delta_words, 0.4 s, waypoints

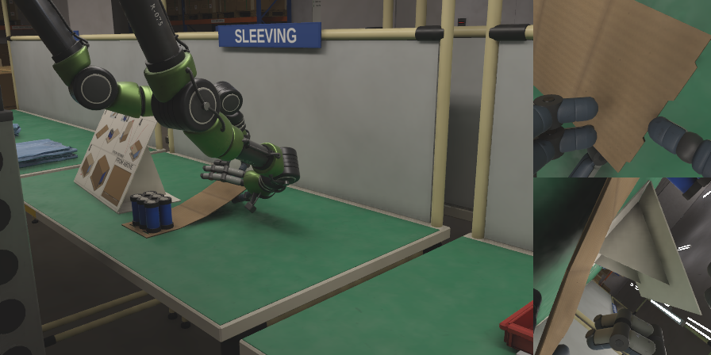R -130 408 1444, -86 17 48, -45 -70 -56, 126, tips 0 -75 146, 12 74 146, -12 74 146. L -108 413 1512, -12 97 -22, 48 25 84, 35, tips 0 27 129, 12 -25 130, -12 -25 130. Base. Camera 485, -1 26 97, 100 3 0

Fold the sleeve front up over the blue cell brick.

R left 2 up 5 tipaway 0t500500500i500499500m500499500 L right 5 up 3 away 5 tipaway 1 close 2t500498500i500500500m500500500 B500500500
